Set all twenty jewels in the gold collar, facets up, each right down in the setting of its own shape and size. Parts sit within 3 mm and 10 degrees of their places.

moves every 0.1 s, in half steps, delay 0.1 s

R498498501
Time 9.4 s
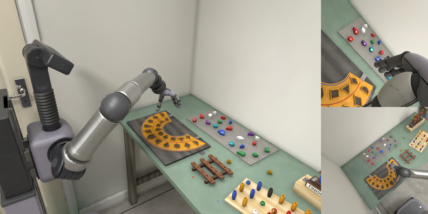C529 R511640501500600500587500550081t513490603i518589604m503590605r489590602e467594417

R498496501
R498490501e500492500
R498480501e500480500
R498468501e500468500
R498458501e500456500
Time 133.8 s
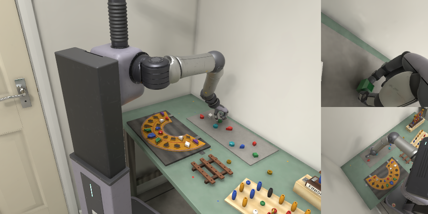C529 R587684546500600500599500513007t512525604i514551605m506537556r492534551e557582495

R445450493500480500500t502512497m500500498r500500498
R412456487500466500500
R370468482500450500500i501489497m500501498r500501498
R339480477500438500500e501462489
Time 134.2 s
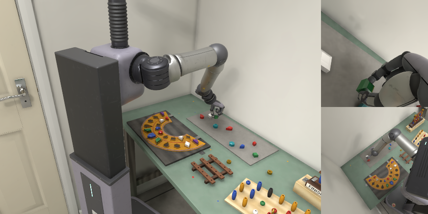C529 R578676545500600500597500525007t513525604i514551605m506537554r492534549e558574493

R319490475500432500500e497478499
R310494474500428500500
R307498475500426500500r499501499
R306498473498426501500
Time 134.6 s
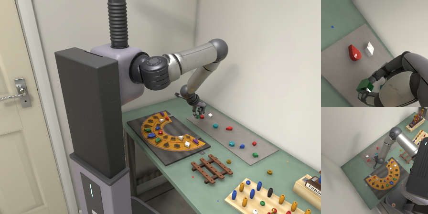C529 R551675541501600500581499559007t513525604i513552605m506538553r492535548e557569492

R306500473498426501500
R310502472498428501500e457522561
R321506474500432500500e453532562
R341510476501440502500
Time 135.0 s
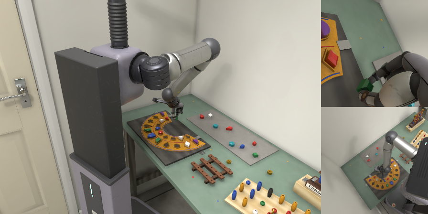C529 R520675536502600500551500586007t513525604i513552605m506538553r491536547e552571501

R379514483501454502500
R416516488500468500500
R454514494500482500500
R478510497
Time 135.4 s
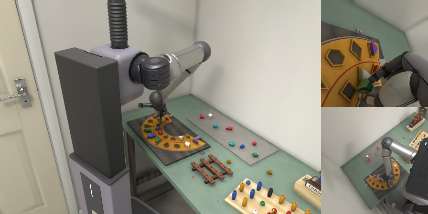C529 R502677534502600500528499596007t513525604i513552605m506538553r491536547e544576509

hold
hold
hold
R498500501
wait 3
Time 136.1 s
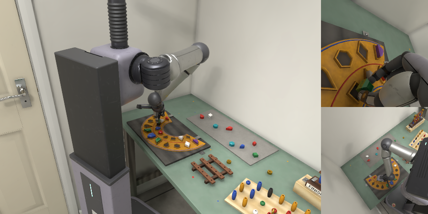C529 R500678534501600500526500597007t513525604i513552605m506538553r491536547e543578510

hold
R500500500
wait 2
R499502498500498500500
R499506498
R501510497500496500500
R501514497502496499500
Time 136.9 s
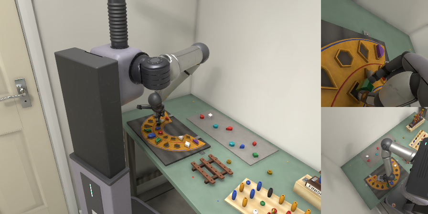C529 R500679533501600500525500597007t513525604i513552605m506538553r491536547e543578510

R501514497502496499500
R500514500
R500514500
R498514501
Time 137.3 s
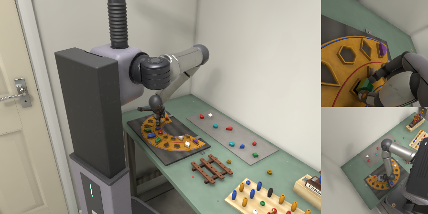C529 R500681533501600501524499597007t513525604i513552605m506538553r491536547e543580510

R497512499
hold
hold
hold
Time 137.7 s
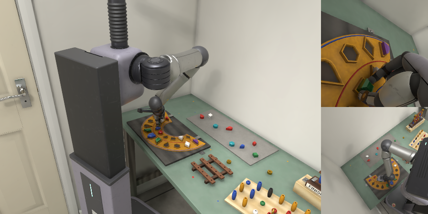C529 R500683533501600501523499597007t513525604i513552605m506538553r491536547e543582510

Rt500508498i501491497
Rt500503499i500497499
R500502500t500499500i500501500
Rt500498500i500502500
Rt500497500i500503500
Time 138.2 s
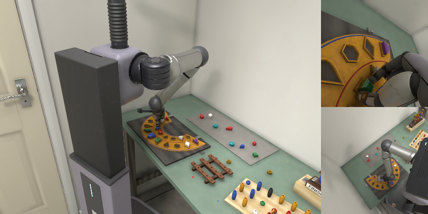C529 R500683533501600501523499597009t513524604i513553605m506538553r491536547e543582510

Rt500496500i500504500
hold
hold
Rt501500500i500502500m500499503r500499502
Rt500501500i500501500m500500505r501498505
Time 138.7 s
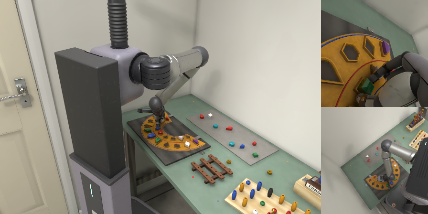C529 R500683533501600501523499597015t513520604i513557605m506538553r491536547e543582510

R498498501m500500505r501498506
R498496501m499500505
R498494501t499500500m499500504r500500504
R498488501m500500502
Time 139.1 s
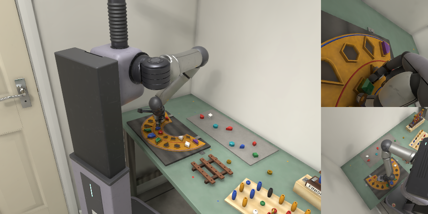C529 R500683533501600501523499597015t513521604i513558605m506537558r492534552e543582510

R500482500m500500502
R506472498499502498500r500500501
R517466494500504500500t500499500i499501500
R546464485500512500500i500501500m500500501
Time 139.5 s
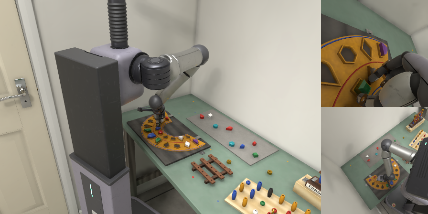C529 R501681533502600501524499597015t512521604i513558605m505537561r492534555e543580510

R580468474500522500500
R617476464500534500500e566458426
R643484455500540500500e573462407
R658492450500546500500e573466394
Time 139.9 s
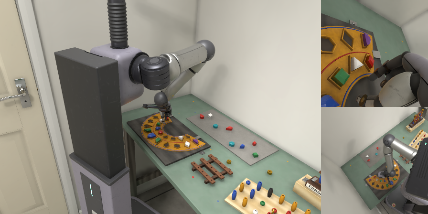C529 R511676530502600501533499594016t512520604i513559605m505537562r492534555e549573504

R665496446500548500500e564466388
R668498447501548502500e554468388
R670498446500548500500e542468391
R670498446498548501500
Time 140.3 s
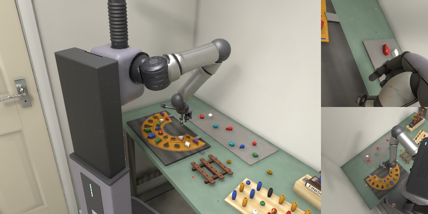C529 R537675522501600501556499583016t512520604i513560605m505537562r492534555e560568487

R669498445498548501500
R670498446500550500500
R670498446500550500500
R672498446500550500500
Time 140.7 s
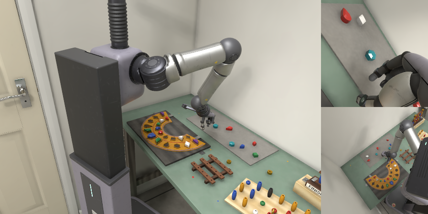C529 R564675514500600500576500565016t512520604i513560605m505537562r492534555e564563472

R672498446500548500500e506500467
R670500446500548500500e506508479
R668500447499548498500
R656506451499546498500
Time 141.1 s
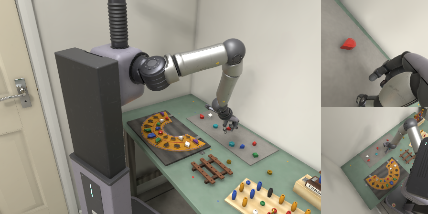C529 R592675505499600500590500543016t512520604i513560605m505537562r492534555e565563465

R639512456499540498500
R606516470499530498500
R572516481501520497500
R539514489
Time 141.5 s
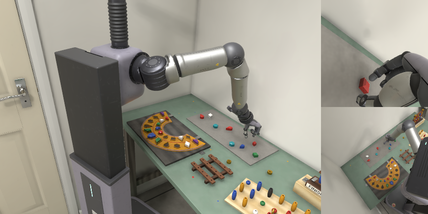C529 R615677498499600500598501521016t512520604i513560605m505537562r492534555e566568469

R517512494
R503508497500502500500
hold
R498500501
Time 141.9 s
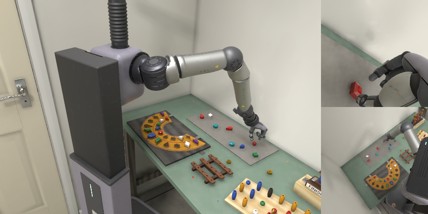C529 R620680496500600500599500517016t512520604i513560605m505537562r492534555e566571471

hold
hold
hold
R498508501
R496516499
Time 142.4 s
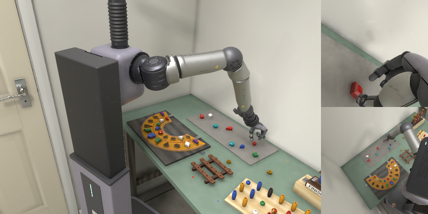C529 R621680496500600500599500516016t512520604i513560605m505537562r492534555e566572472

R496524499
R498526501t501504500i500496500
R498524501t500508500i500491500
R498518501t500504499i500495499
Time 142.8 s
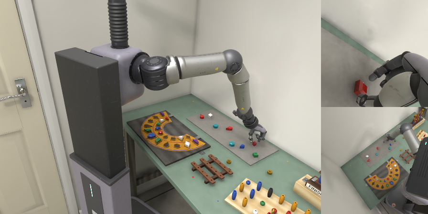C529 R620683496500600500599500516015t512521604i513559605m505537562r492534555e566575472

Rt500501500i500497500
Rt500503500i500496500
Rt500502500
Rt500503500
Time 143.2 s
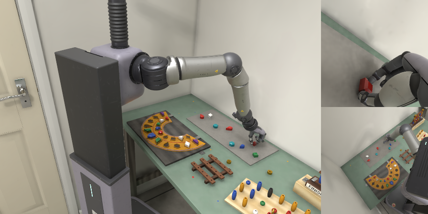C529 R620686496500600500599500516007t512525604i513553606m505537562r492534555e566577472

Ri501496498
Rt501507498i502491497m500500498r500500498
Rt501512496i502487495m500500497
Rt501513496r500500497
